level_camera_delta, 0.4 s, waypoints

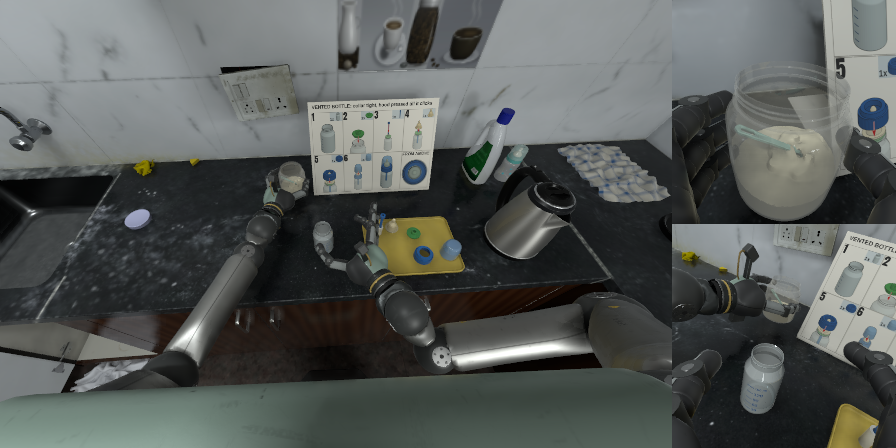R 12 505 339, -50 15 85, 80 -30 52, 96, tips 0 -59 146, 23 101 130, 0 54 147, -23 99 132. L -147 583 604, 21 15 97, 98 3 -21, 77, tips 0 51 145, 23 -45 146, 0 -44 146, -23 -44 146. Base. Head -2 54. Camera 675, 0 81 59, 100 0 0

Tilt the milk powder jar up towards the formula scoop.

R502487508510490469473t500511499i500502499m500482500r500504496 L520494460506520524485t500480498i500511499m500509499r500510499 B500500500
